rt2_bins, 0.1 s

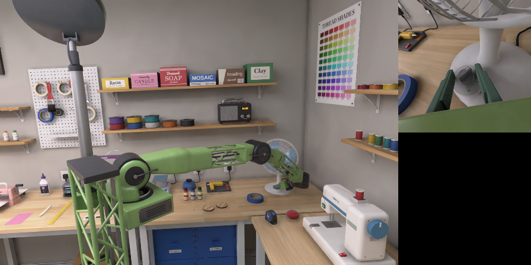R 1148 8 49, 13 87 -47, 99 -15 0, 43. Base. Camera -324 -961 782, 61 77 -18, 78 -63 -4

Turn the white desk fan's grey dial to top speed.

0 128 128 128 128 128 128 247 128 128 128
